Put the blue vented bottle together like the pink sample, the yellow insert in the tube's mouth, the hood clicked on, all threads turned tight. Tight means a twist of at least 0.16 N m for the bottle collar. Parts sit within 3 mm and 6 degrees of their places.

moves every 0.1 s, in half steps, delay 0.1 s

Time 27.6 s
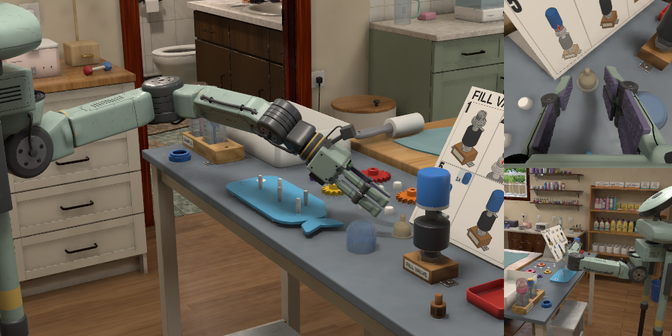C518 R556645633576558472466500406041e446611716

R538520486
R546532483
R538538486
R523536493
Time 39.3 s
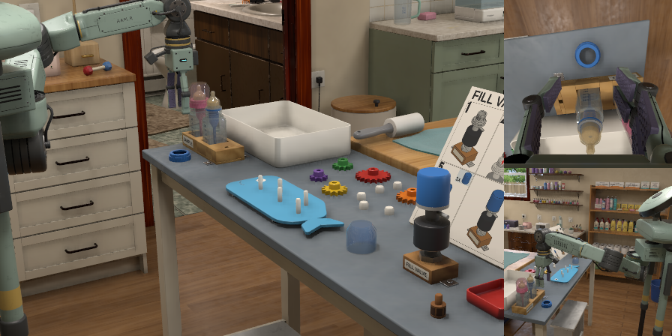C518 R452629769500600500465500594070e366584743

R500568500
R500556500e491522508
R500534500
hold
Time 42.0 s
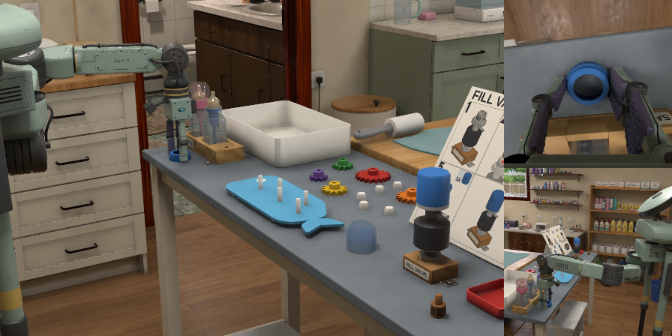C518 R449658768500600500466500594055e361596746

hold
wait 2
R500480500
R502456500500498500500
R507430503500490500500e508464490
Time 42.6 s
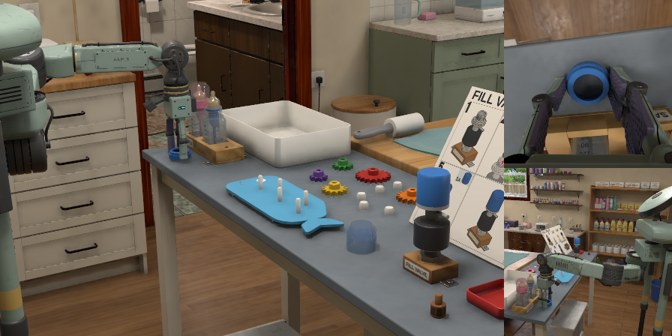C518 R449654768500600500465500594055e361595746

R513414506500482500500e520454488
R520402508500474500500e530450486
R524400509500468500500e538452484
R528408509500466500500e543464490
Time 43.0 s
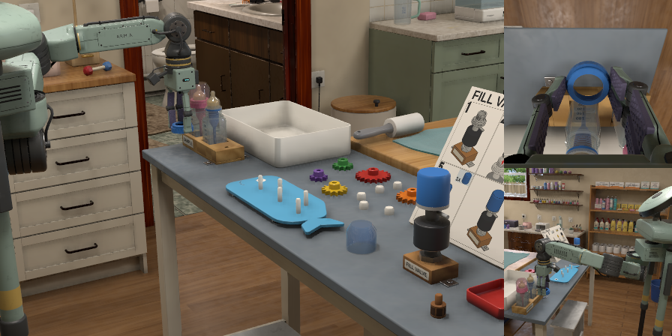C518 R453634770500600500449500586055e367585743

R529418511500464500500e544484495
R527430513500464500500e546486495
R527442513500464502500
R529452511502464502500
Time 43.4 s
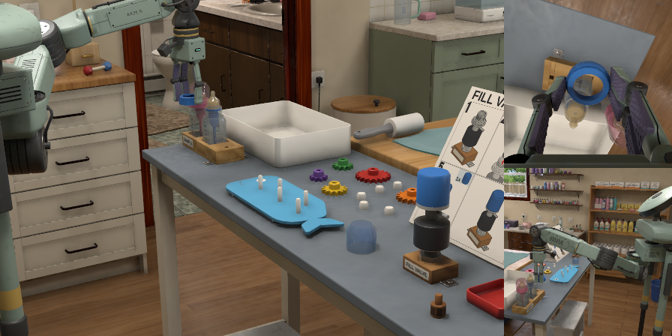C518 R458619772500600499429500570055e377581741

R528464509502464500500
R527476511500464500500
R527486511500464500500
R529494511502464500500
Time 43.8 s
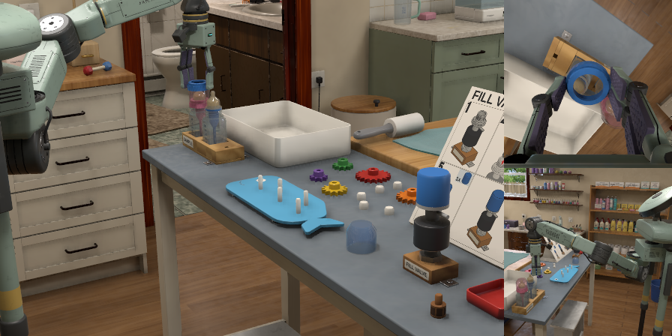C518 R464613774500600499413500549055e386578740

R529498511502464500500
R527506511500464500500e529498494
R525516511500466500500e526500495
R520536508502474500500
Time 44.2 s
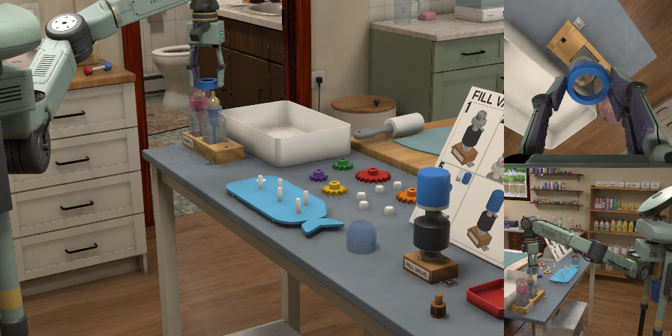C518 R470614776499600499403500525055e392578739

R513552506502484500500
R506556501500492500500
R502546502
R500526500
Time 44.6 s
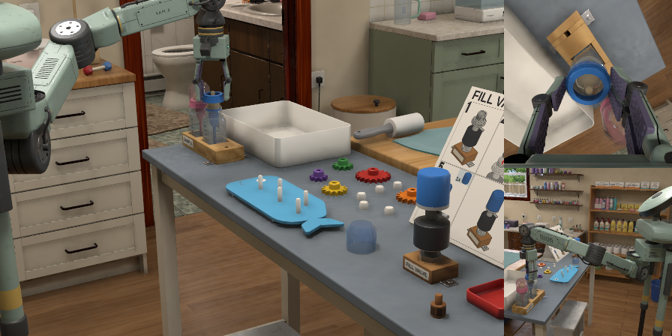C518 R472624777499600500401499517055e392583741

R498510500500500498500
hold
hold
hold
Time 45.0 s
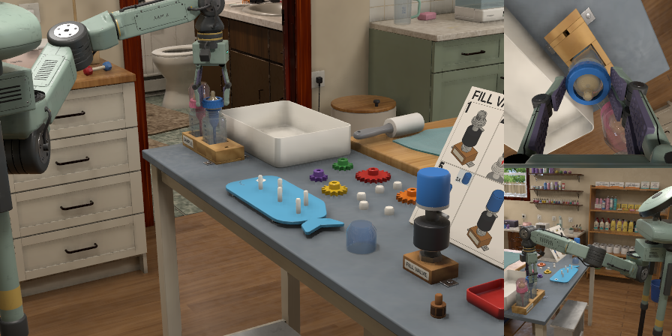C518 R472626777500600500401500517055e391583741

R500500500500494500500
R500500502500462500500e501490496
R500502502500428500500
R500504500500410500500
R500504500500406500500e500506502
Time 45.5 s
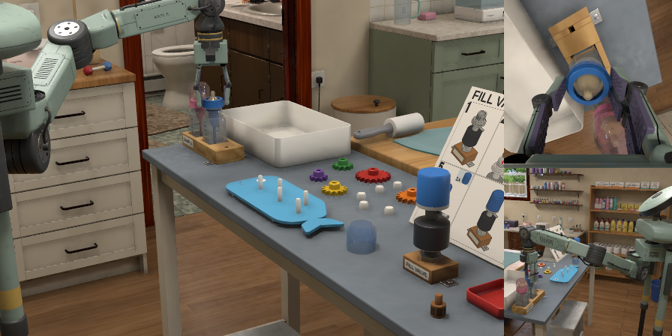C518 R472626777500600500400500491055e391582741

R500502500500408500500
R500504500500406500500
R500504500500406500500
R500504500500406500500e498504502
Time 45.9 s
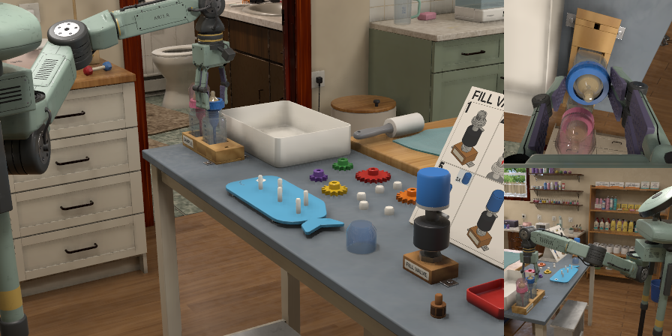C518 R472627777500600500435500424055e391582741

R500502500500406500500
R500504500500412500500
R500504500500442500500
R500506500500478500500
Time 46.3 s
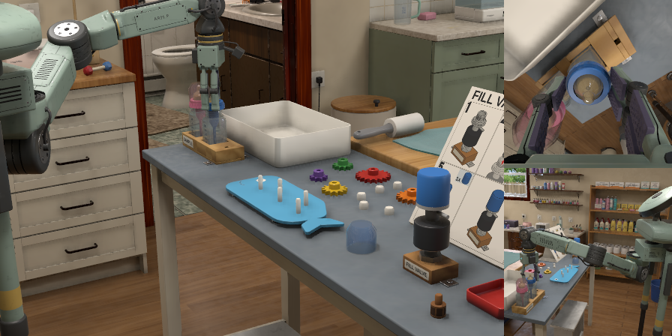C518 R472627777500600500493500400055e390582741

hold
hold
hold
R500500500500544500500e500502502
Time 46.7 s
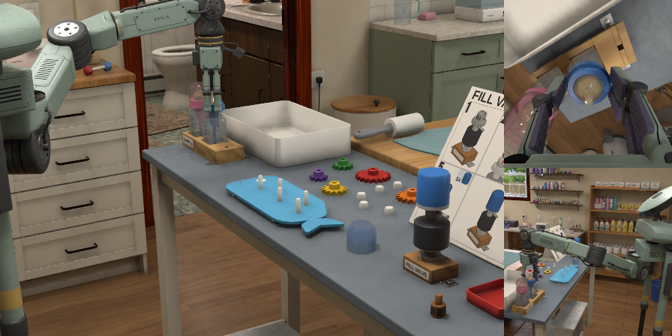C518 R472628777500600500497500400055e390582741

R500500500500588500500
R500502500500610500500e501514506
R500502500500612500500
R500500500500610500500e501514506
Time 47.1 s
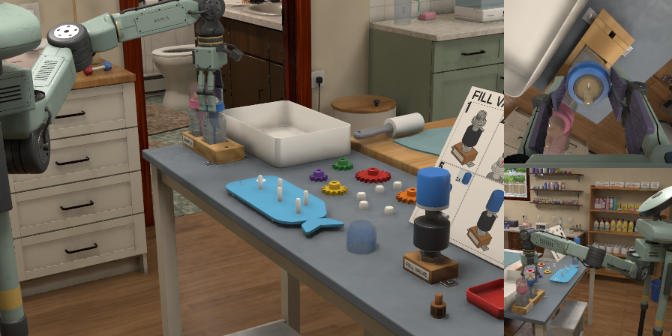C518 R472628777500600500449500414055e390584742

R500500500500612500500
R500500500500610500500e501512506
R500502500500610500500
R500502500500610500500e501510504
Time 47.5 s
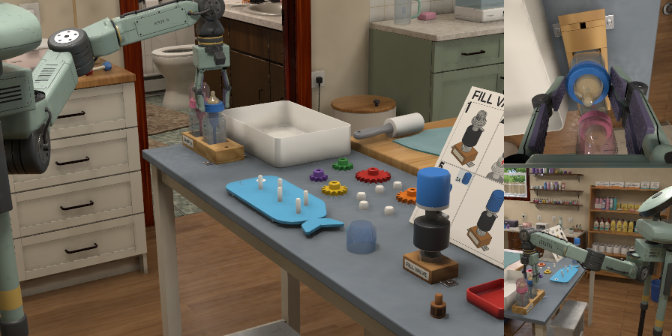C518 R472628777500600500403500477055e390587743

R500500500500612500500
R500500500500612500500
R500502500500610500500e500508502
R500502500502612500500
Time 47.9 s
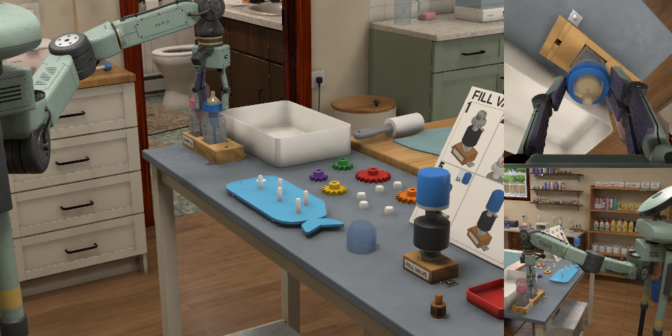C518 R472628777500600500421500561055e391591744

R500500502500612500500
R500500502500610500500e501512504
R500502502500612500500
R498502500502610500500e496508503
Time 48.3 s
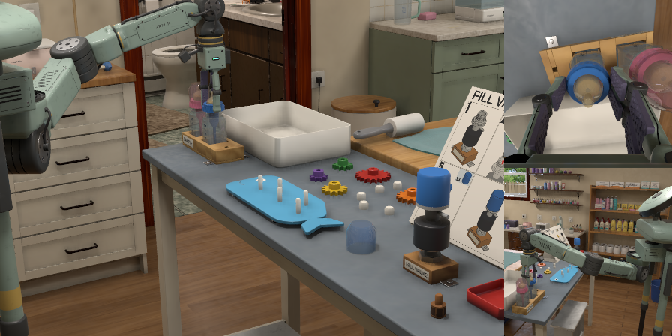C518 R472628777500600500490500600055e391593745

R500502500502608500500
R500502502500610500500e502506502
R500500502500610500500
R500502502500610500500e502506502
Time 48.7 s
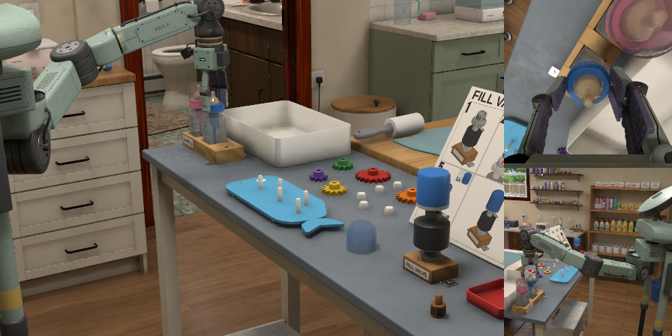C518 R471628777500600500565500576055e392595746

R500502500500610500500
R500502500500612500500e500506502
R500502500500610500500e495488497
R500502502500612500500e495482495
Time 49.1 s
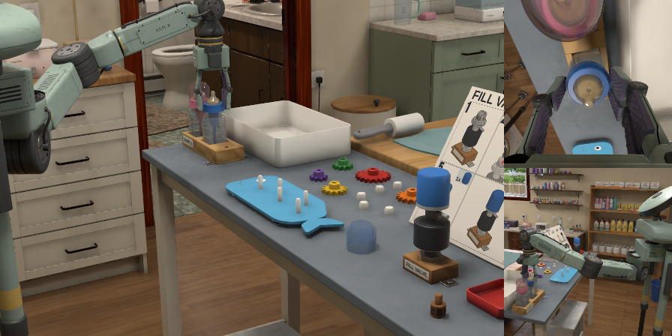C518 R471628777500600500600500506055e392595746

R500502502500610500500
R500502502500612500500
R500502500500602500500e500508502
R500502500500566500500
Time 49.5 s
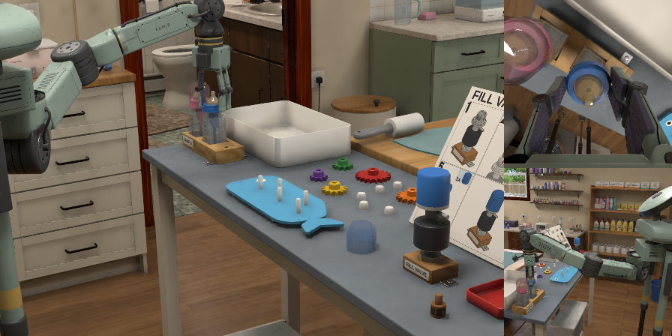C518 R471629777500600500581500441055e392595746

R500500500500526500500
hold
hold
R500500500500500500510
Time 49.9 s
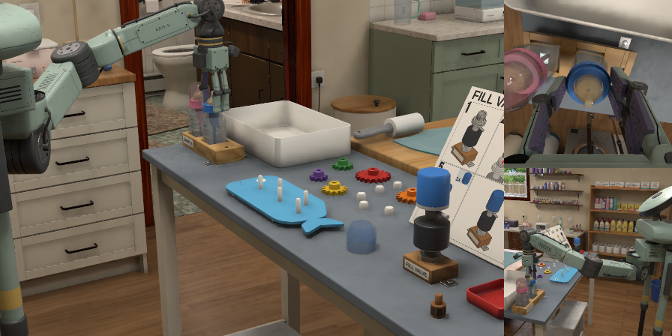C518 R471629777500600500560500420055e392595746

R500500500500500500509
hold
hold
R500500500500494500500
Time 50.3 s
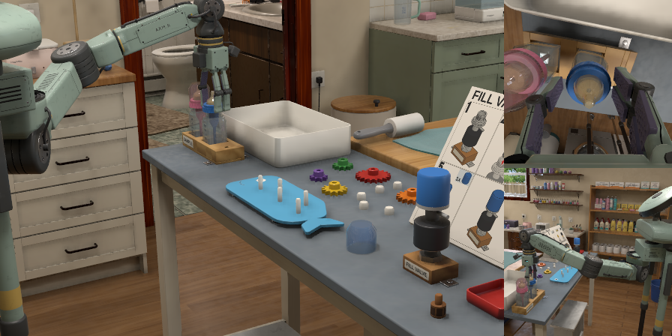C518 R471629777500600500560500420066e392595746

R500500500500456500500
R500500500500414500500e498492498
R500500500500394500500
R500500500500390500500e495490497
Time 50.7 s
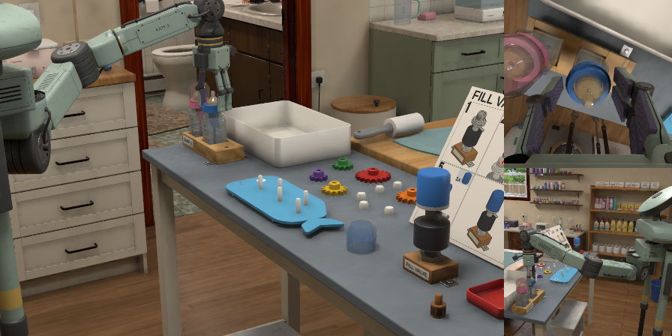C518 R472629777500600500581500442065e391595746

R500502500500390500500
R500500500500388500500e497490496
R500500500500390500500
R500500500500390500500e497488496
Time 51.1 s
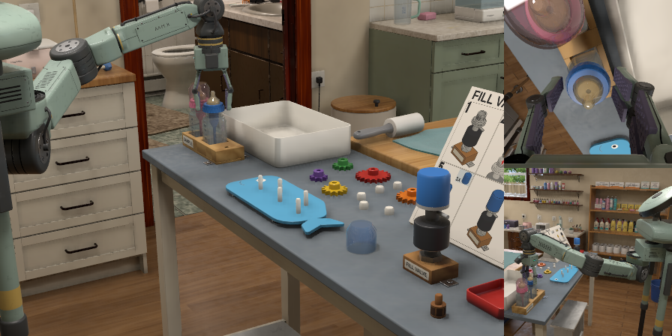C518 R471629777500600500596500527065e391593745

R500500500500388500500
R500498500500390500500e499486496
R500500500500390500500
R500500500500390500500e499486496
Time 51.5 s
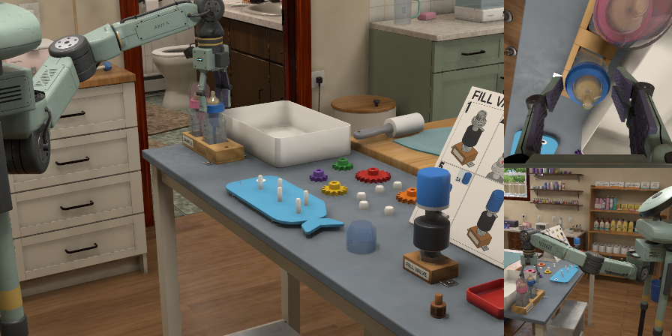C518 R471629777500600500555500583065e391591744

R500500500500390500500
R500498500500390500500e499486494
R500500500500390500500
R500500500500388500500e499484494
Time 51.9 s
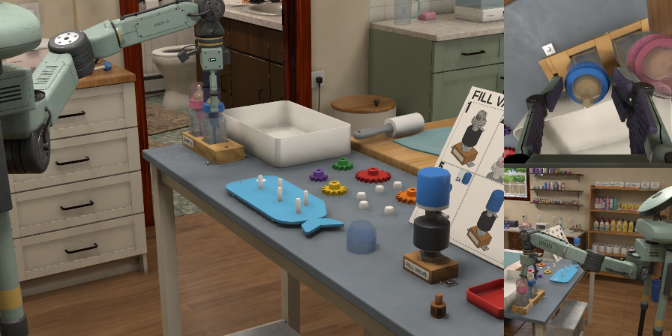C518 R471629777500600500480500598065e390588744

R500500500500390500500
R500500500500390500500e498484492
R500500500500388500500
R500500500500388500500e498482492
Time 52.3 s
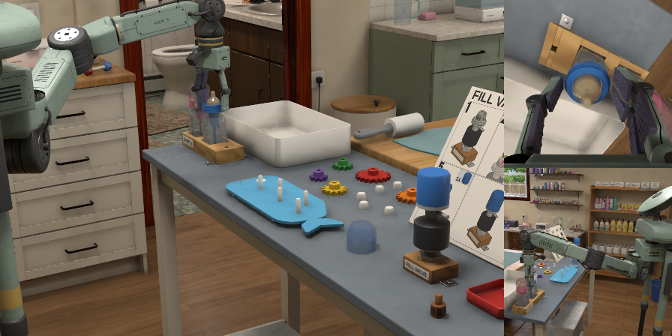C518 R471629778499600500410499544065e390585742

R500500500500390498500
R500500500500390500500e500500500
R500500500500390500500
R502502500500388500500
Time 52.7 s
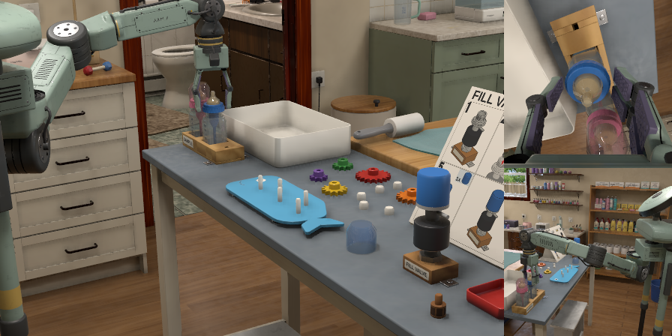C518 R471629777500600500403500476065e390583742

R500498500500388500500
R500498500500390500500e498502500
R500500500500388500500
R500502500500398500500
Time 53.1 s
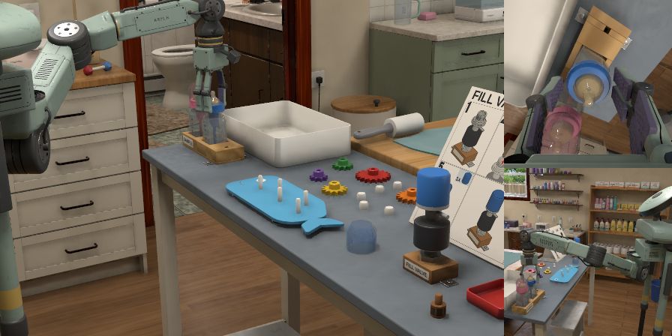C518 R472628777500600500451500413065e390583741

R500500500500434500500
R500500500500476500500
R500500500
R500500500500500500487
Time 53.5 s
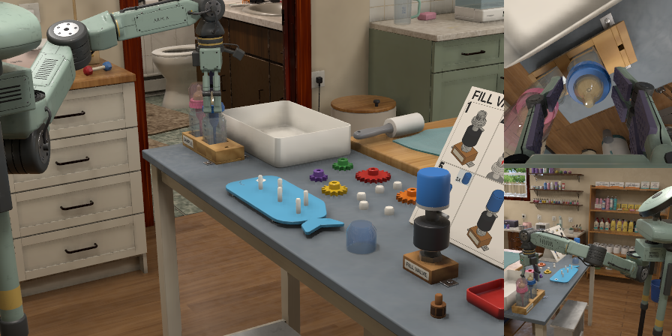C518 R472629777500600500498500400065e390583741

hold
hold
hold
hold
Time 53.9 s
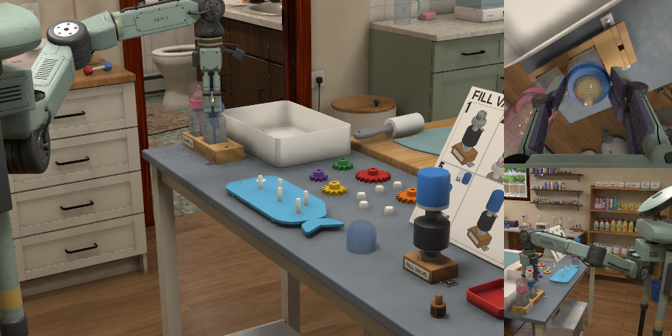C518 R472629777500600500498500400056e390583741

hold
R500500500500508500494
R500500500500544500500e500502500
R500500500500586500500
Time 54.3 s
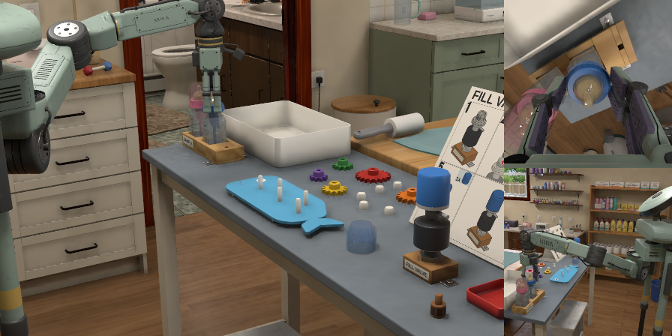C518 R472629777500600500493500400056e390583741

R500502500500608500500e499514506
R500502500500610500500
R500502500500612500500e499514506
R500502500500610500500
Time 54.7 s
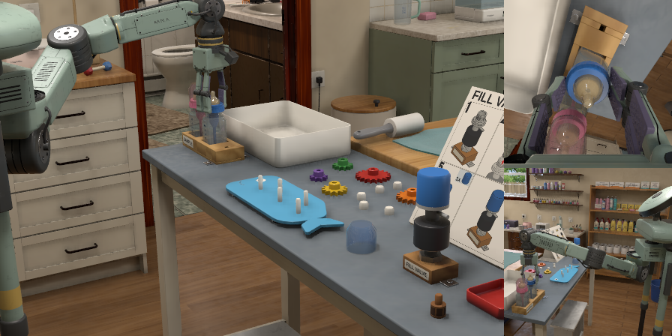C518 R472629777500600500426500432055e390585742

R500502500500610500500e501512504
R500502502500610500500
R500502502500612500500
R500502502500610500500e501512504
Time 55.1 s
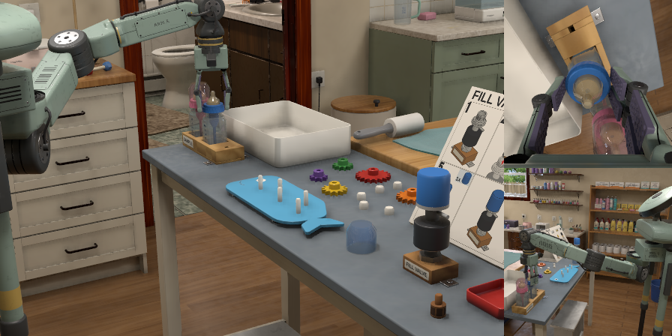C518 R471629777500600500400500506055e390588743

R500502500502610500500
R500502500502612500500e501508504
R500502500500612500500
R500502502500612500500e503510504
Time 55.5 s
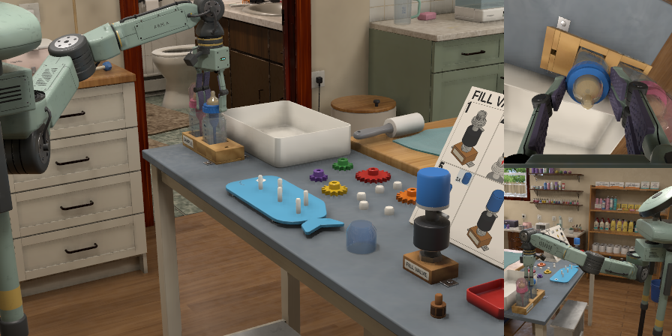C518 R471629777500600500435500576055e390591744

R500502502500610500500
R500502500502612500500e503506504
R500502500502610500500
R500502500502610500500
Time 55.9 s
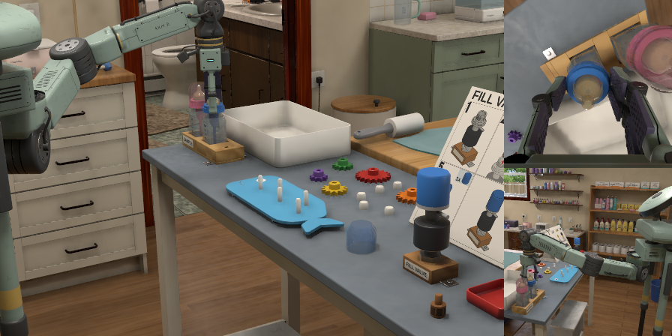C518 R471629777500600500519500598055e391594745

R500502502500612500500e502508502
R500500502500612500500
R500502500502610500500e503506504
R500502500502610500500
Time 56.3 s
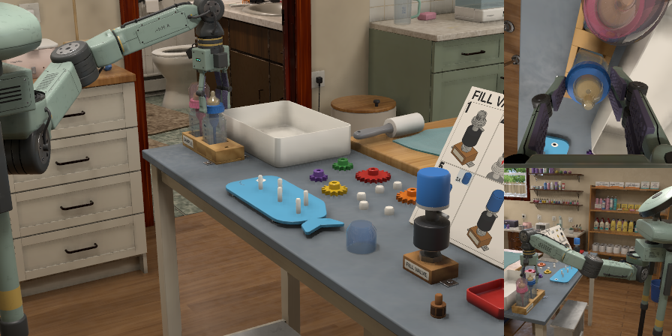C518 R471629777500600500584500554055e391596746

R500502500500610500500e502504502
R500502500500612500500e497486496
R500502500500610500500e497484496
R500502502500612500500
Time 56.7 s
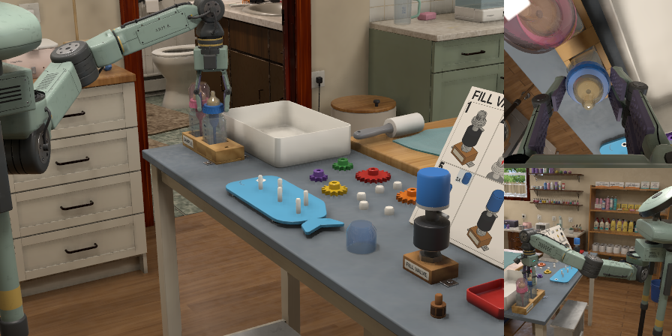C518 R471629777500600500599500487055e391595746

R500502502500612500500e502506502
R500502500500606500500
R500500500500566500500
hold
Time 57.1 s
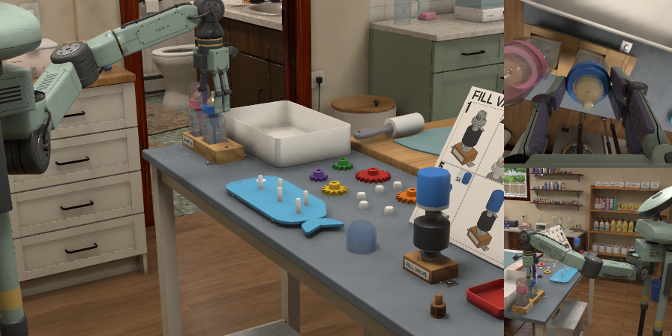C518 R471629777500600500561500421055e391596746

hold
hold
R500500500500500500510
R500500500500500500509
hold
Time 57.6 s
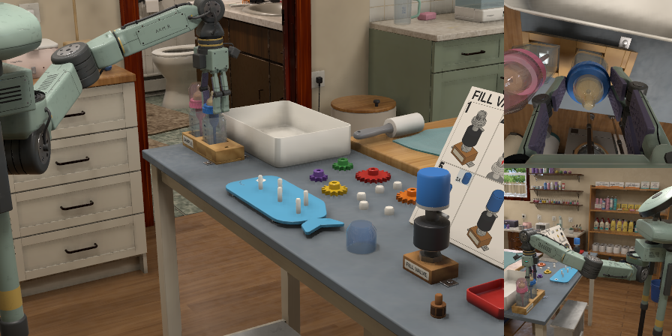C518 R471629777500600500560500420056e392596746

hold
R500500500500476500500
R500500500500434500500e498490498
R500500500500402500500
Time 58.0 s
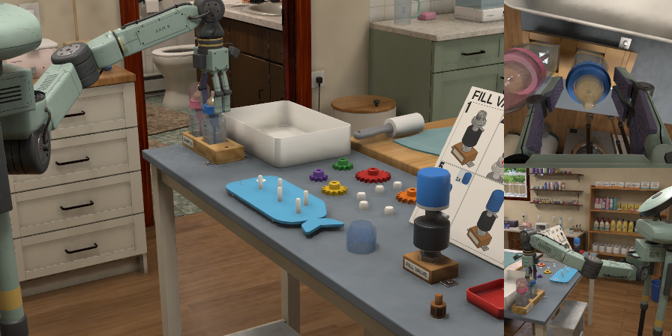C518 R472629777500600500569500428065e391595746

R500500500500390500500e495488497
R500500500500388500500
R500500500500388500500
R500500500500388500500e495490497
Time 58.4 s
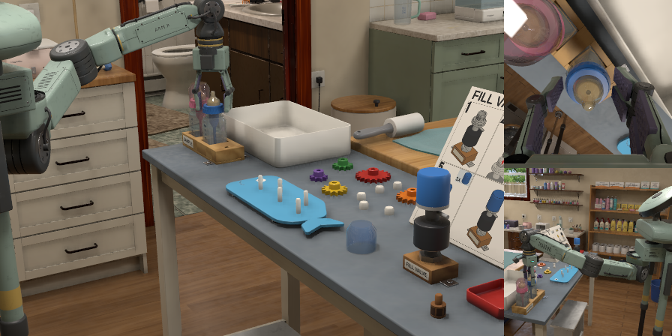C518 R471629777500600500599500487065e391594745

R500502500500390500500
R500500500500392500500e499486496
R500500500500388500500
R500498500500388500500e499486496
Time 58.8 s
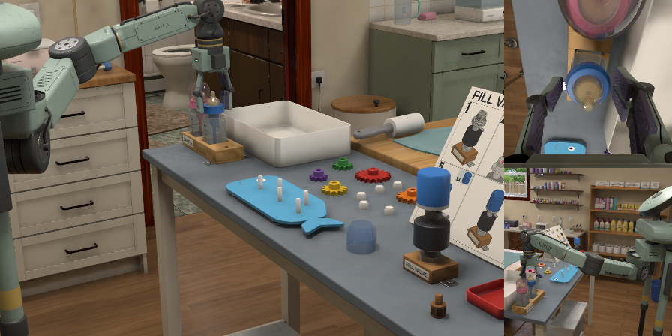C518 R471630777500600500571500570065e390591745

R500500500500390500500
R500500500500388500500e499488496
R500500500500390500500
R500498500500390500500e499484494
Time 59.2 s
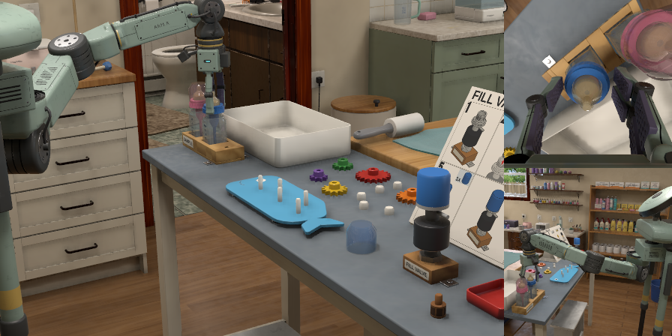C518 R472629777500600500499500600065e390589744

R500500500500390500500
R500500500500390500500e498482492
R500502500500388500500
R500500500500390500500e498484492
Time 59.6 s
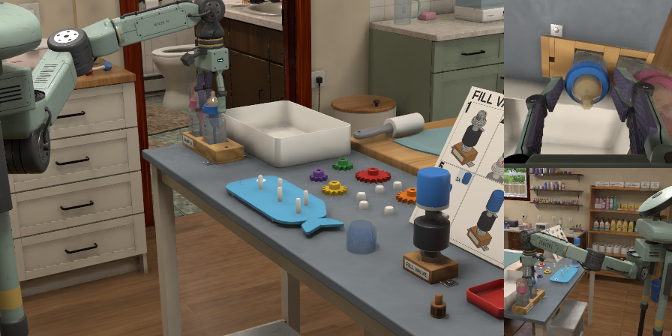C518 R471629777500600500427500569065e390586743

R500498500500390498500
R500498500500390498500e496482493
R500500500500388500500e500496498
R500500500500388500500
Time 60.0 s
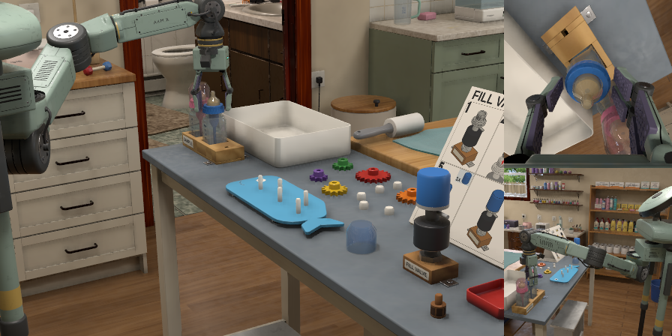C518 R471629777500600500400500506065e390583742

R502502500500388500500
R500500500500388500500
R500498500500390500500e500506502
R500500500500388500500
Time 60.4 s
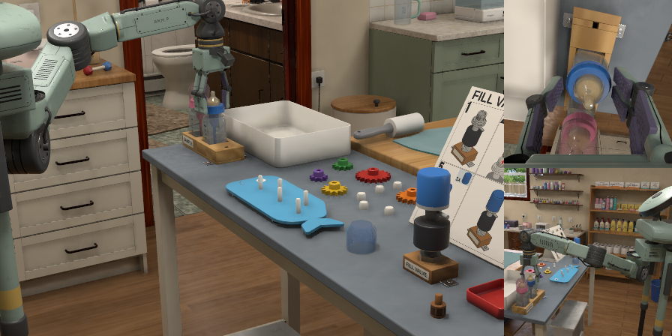C518 R472629777500600500426500432065e390583741

R500502500500388500500
R500500500500414500500e499486494
R500498500500454500500
R500500500
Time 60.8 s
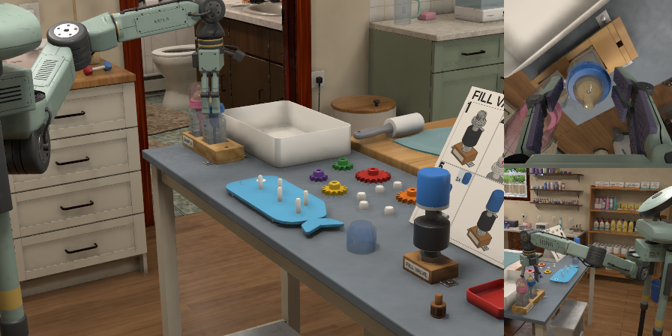C518 R472629777500600500496500400065e390582741

hold
R498500500500502500485
hold
R500500500500500500500
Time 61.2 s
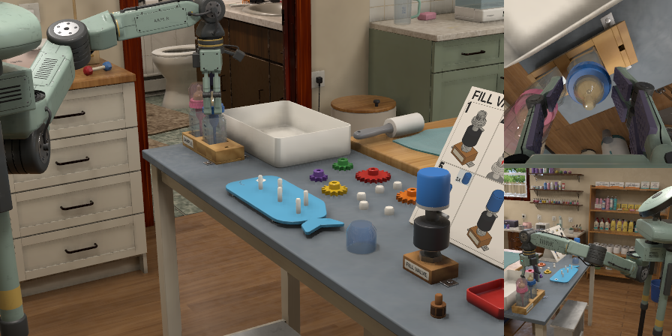C518 R471629777500600500498500400062e390582741

hold
hold
hold
R500500500500524500500
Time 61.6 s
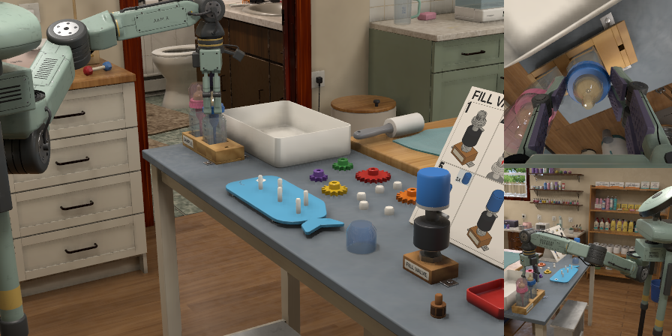C518 R471629777500600500498500400056e390582741

R500502500500568500490
R500502500500600500500e499514506
R500502502500612500500
R500502502500612500500e501514506
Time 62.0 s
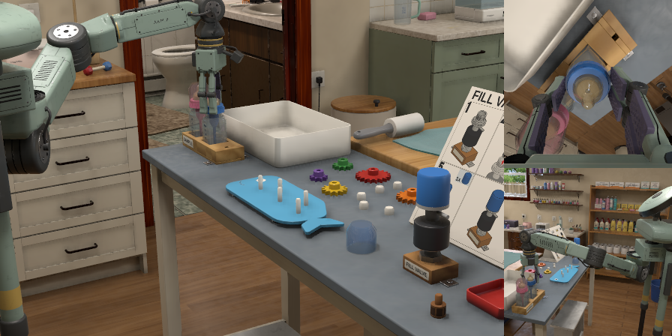C518 R471629777500600500458500409056e390584742

R500502500500612500500
R500502500500614500500e501514506
R500502500500614500500
R500502500500614500500e501510504
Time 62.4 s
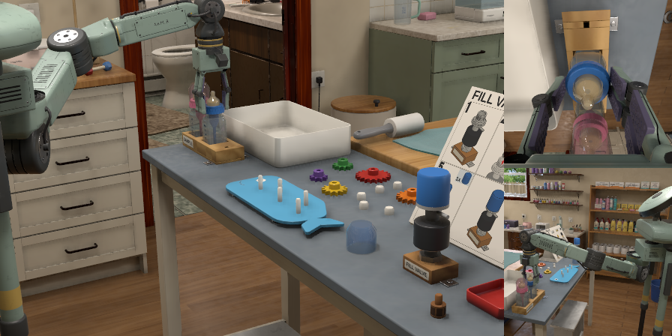C518 R471629777500600500402500478055e390588744

R500502500500614500500
R500502500500614500500
R500502502500612500500e503512504
R500502502500614500500
